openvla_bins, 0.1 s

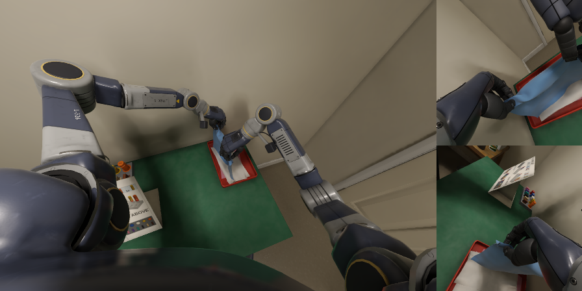R 56 49 613, 1 56 83, -97 20 -13, 0, tips 15 43 122, 21 57 124, 4 58 124, -12 54 121, -28 56 109. L -7 -87 718, -3 48 87, -94 29 -20, 0, tips 17 -45 122, 21 -59 124, 4 -59 125, -12 -56 122, -28 -58 109. Base. Head 12 56. Camera 758, 0 -56 -83

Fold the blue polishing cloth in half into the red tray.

125 126 123 128 128 128 0 128 128 128 128 128 128 128 128 128 128 128 128 128 128 128 126 126 124 128 128 128 0 128 128 128 128 128 128 128 128 128 128 128 128 128 128 128 128 128 128 128 128
